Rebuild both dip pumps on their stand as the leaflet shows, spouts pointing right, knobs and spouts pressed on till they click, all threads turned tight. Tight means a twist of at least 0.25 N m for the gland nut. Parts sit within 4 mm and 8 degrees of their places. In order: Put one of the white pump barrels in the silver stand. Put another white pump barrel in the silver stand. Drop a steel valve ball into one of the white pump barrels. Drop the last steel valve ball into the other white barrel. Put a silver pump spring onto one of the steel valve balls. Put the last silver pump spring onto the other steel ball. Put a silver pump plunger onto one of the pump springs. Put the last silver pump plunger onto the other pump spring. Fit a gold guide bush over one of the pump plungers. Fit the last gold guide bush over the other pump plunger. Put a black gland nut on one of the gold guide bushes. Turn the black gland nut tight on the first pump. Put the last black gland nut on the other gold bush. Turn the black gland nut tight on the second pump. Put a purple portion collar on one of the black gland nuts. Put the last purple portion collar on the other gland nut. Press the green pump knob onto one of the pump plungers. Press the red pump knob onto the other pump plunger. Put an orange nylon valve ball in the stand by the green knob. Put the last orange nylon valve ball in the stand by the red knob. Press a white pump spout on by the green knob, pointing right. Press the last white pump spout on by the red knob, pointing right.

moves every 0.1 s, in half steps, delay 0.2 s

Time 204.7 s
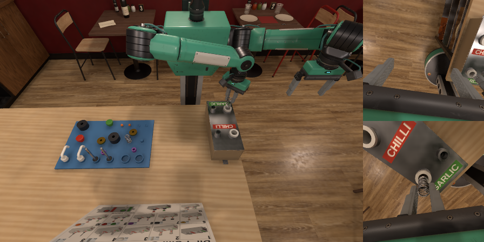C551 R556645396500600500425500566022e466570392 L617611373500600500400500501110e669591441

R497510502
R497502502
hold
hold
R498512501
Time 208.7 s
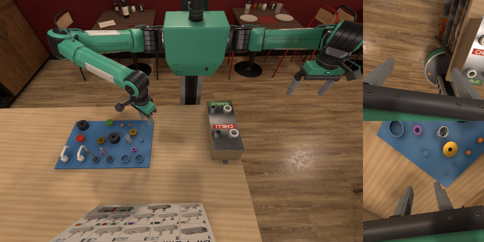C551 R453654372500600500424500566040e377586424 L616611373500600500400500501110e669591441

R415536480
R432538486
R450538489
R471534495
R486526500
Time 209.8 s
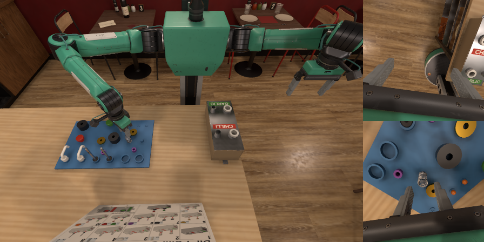C551 R431667367500600500425500566040e369595434 L616611373500600500400500501110e669591441

R501498502
hold
R501498502
R501498502
hold
R501500502
R500514500
R499530498
R499540498
R498540501
R499528503e503502493
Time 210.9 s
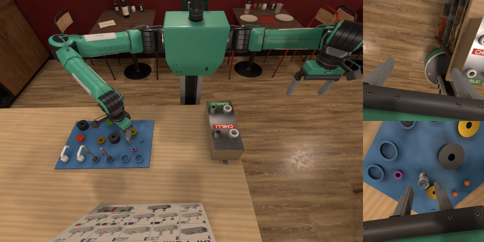C551 R431671366500600500425500566040e369597432 L616611373500600500400500501110e669591441

R499514503
hold
hold
R499498503500500500460
hold
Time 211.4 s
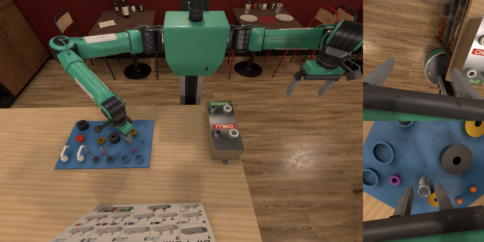C551 R431677366500600500425500566040e370597431 L616611373500600500400500501110e669591441

hold
hold
R501496502
R501480502
R501460502
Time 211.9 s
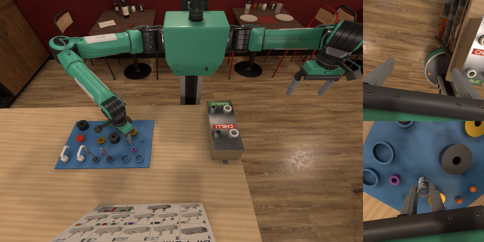C551 R431676366500600500425500566022e370597431 L616611373500600500400500501110e669591441

R513434501
R527416502
R558418499
R583432497e541456453
R602446497e554454440
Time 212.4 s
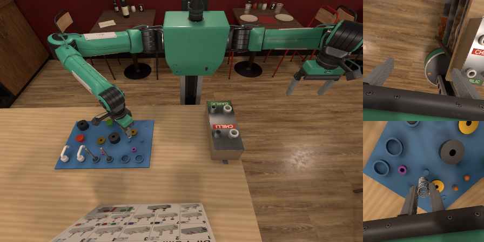C551 R437660366500600500425500566022e371592430 L616611373500600500400500501110e669591441

R607456497e561462436
R609462498e567468434
R609466498e571468437
R609470498e578470440
R611472497e582474442
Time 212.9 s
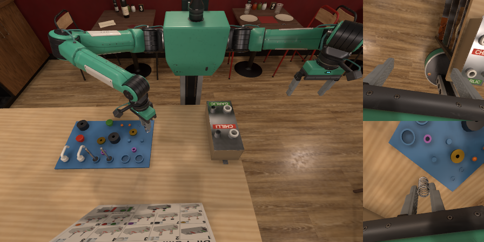C551 R464649364499600500425499566022e388581414 L616611372500600500400500501110e669591441

R611476497e587478443
R611476497e589480446
R611480497e594482451
R613482495e597486456
R611484497e600490461
